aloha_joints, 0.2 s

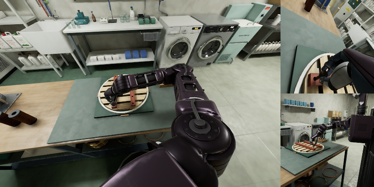R joints 65 55 -78 127 45 -67 52, 452 -111 110, 1 1 -100, 91 41 1, 9, tips 12 28 104, 20 52 105, 4 49 105, -9 36 47, -18 35 43. Torso joints 635. Base. Head -38 52. Camera 110 -50 570, 49 -38 -78, -62 -78 0
[1.140, 0.959, -1.364, 2.222, 0.785, -1.162, 0.915, 0.12, 0.012, 0.028, 0.104, 0.020, 0.052, 0.105, 0.004, 0.049, 0.105, -0.009, 0.036, 0.047, -0.018, 0.035, 0.043, 0.635, 0.000, 0.000, 0.000, -0.668, 0.900]

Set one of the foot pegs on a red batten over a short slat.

[1.119, 0.957, -1.371, 2.213, 0.759, -1.146, 0.917, 0.00, 0.014, 0.047, 0.097, 0.018, 0.039, 0.101, 0.004, 0.041, 0.101, -0.009, 0.036, 0.047, -0.018, 0.035, 0.043, 0.635, 0.000, 0.000, 0.000, -0.668, 0.900]
